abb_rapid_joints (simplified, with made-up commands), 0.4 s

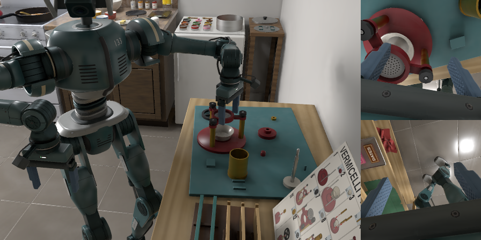R joints 109 68 -109 115 -85 86 -88, 404 -312 1014, 0 -1 -100, -72 -69 1, 96. L joints 68 61 -59 110 -98 103 -119, 429 301 1013, 2 1 -100, 28 -96 0, 88. Torso joints 430. Base. Camera 1151 -480 1608, -68 53 -50, 62 78 -1
T_ROB_R: MoveAbsJ [108.8,67.7,-109.1,114.7,-84.9,86.1,-88.2], v10, fine, tool0;
T_ROB_R: g_MoveTo 95.9;
T_ROB_L: MoveAbsJ [67.5,61.2,-59.0,110.2,-97.6,103.5,-118.6], v10, fine, tool0;
T_ROB_L: g_MoveTo 87.8;
Set_torso [429.8];
Set_base [0.0,0.0,0.0];

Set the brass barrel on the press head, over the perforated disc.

T_ROB_L: MoveAbsJ [69.5,50.4,-60.8,98.5,-102.1,104.2,-104.0], v150, fine, tool0;
